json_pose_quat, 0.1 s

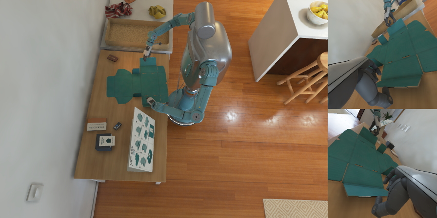R 425 -241 59, 6 8 -99, 57 81 10, 25, tips 16 19 106, 17 74 108, 6 44 74. L 433 237 59, 6 -8 -99, -54 84 -10, 24, tips 16 -19 106, 16 -74 107, 6 -44 74. Base. Camera 500 929 1544, -10 -40 -91, -99 12 6
{"right": {"position": [0.425, -0.241, 0.059], "rotation": [0.017, 0.301, 0.952, 0.048], "gripper": 0.025, "thumb": [0.016, 0.019, 0.106], "index": [0.017, 0.074, 0.108], "middle": [0.006, 0.044, 0.074]}, "left": {"position": [0.433, 0.237, 0.059], "rotation": [0.016, -0.283, 0.958, -0.048], "gripper": 0.024, "thumb": [0.016, -0.019, 0.106], "index": [0.016, -0.074, 0.107], "middle": [0.006, -0.044, 0.074]}, "base": [0.000, 0.000, 0.000]}

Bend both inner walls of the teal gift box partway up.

{"right": {"position": [0.425, -0.220, 0.065], "rotation": [0.014, 0.302, 0.952, 0.051], "gripper": 0.023, "thumb": [0.020, 0.021, 0.105], "index": [0.017, 0.073, 0.108]}, "left": {"position": [0.433, 0.216, 0.065], "rotation": [0.014, -0.284, 0.957, -0.051], "gripper": 0.022, "thumb": [0.020, -0.022, 0.105], "middle": [0.007, -0.044, 0.074]}}
